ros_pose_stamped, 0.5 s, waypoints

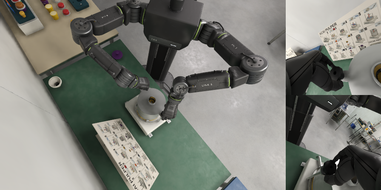R 408 -46 1025, 0 0 -100, -56 83 0, 22, tips 12 15 105, 13 63 105, 5 37 62, -8 34 55, -18 33 50. L 524 114 1027, 0 0 -100, -100 1 0, 23, tips 13 -13 104, 13 -62 105, 5 -36 62, -8 -33 56, -18 -33 50. Base. Camera 775 11 1844, -36 -4 -93, -30 95 7
right_pose: {position: {x: 0.4077, y: -0.0459, z: 1.0251}, orientation: {x: 0.295, y: -0.955, z: 0.002, w: 0.002}}
right_gripper: {position: 0.0222}
right_thumb: {thumb_x: 0.0122, thumb_y: 0.0149, thumb_z: 0.1046}
right_index: {index_x: 0.0126, index_y: 0.0627, index_z: 0.1054}
right_middle: {middle_x: 0.0051, middle_y: 0.0367, middle_z: 0.0623}
right_ring: {ring_x: -0.0081, ring_y: 0.0338, ring_z: 0.0554}
right_little: {little_x: -0.0178, little_y: 0.0330, little_z: 0.0500}
left_pose: {position: {x: 0.5242, y: 0.1137, z: 1.0267}, orientation: {x: 0.702, y: -0.712, z: -0.001, w: 0.001}}
left_gripper: {position: 0.0233}
left_thumb: {thumb_x: 0.0130, thumb_y: -0.0132, thumb_z: 0.1043}
left_index: {index_x: 0.0128, index_y: -0.0619, index_z: 0.1052}
left_middle: {middle_x: 0.0050, middle_y: -0.0364, middle_z: 0.0622}
left_ring: {ring_x: -0.0083, ring_y: -0.0334, ring_z: 0.0559}
left_little: {little_x: -0.0179, little_y: -0.0325, little_z: 0.0497}
base: {forward: 0.0000, left: 0.0000, turn_left: 0.000}

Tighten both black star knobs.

right_pose: {position: {x: 0.4078, y: -0.0465, z: 1.0244}, orientation: {x: -0.170, y: -0.985, z: 0.005, w: 0.001}}
right_gripper: {position: 0.0040}
right_thumb: {thumb_x: 0.0148, thumb_y: 0.0350, thumb_z: 0.1000}
right_index: {index_x: 0.0147, index_y: 0.0432, index_z: 0.1009}
right_middle: {middle_x: 0.0051, middle_y: 0.0367, middle_z: 0.0576}
right_ring: {ring_x: -0.0080, ring_y: 0.0338, ring_z: 0.0509}
right_little: {little_x: -0.0169, little_y: 0.0331, little_z: 0.0471}
left_pose: {position: {x: 0.5244, y: 0.1137, z: 1.0265}, orientation: {x: 0.304, y: -0.953, z: -0.002, w: 0.001}}
left_gripper: {position: 0.0045}
left_thumb: {thumb_x: 0.0136, thumb_y: -0.0329, thumb_z: 0.1004}
left_index: {index_x: 0.0150, index_y: -0.0426, index_z: 0.0999}
left_middle: {middle_x: 0.0050, middle_y: -0.0364, middle_z: 0.0584}
left_ring: {ring_x: -0.0083, ring_y: -0.0334, ring_z: 0.0525}
left_little: {little_x: -0.0169, little_y: -0.0328, little_z: 0.0473}
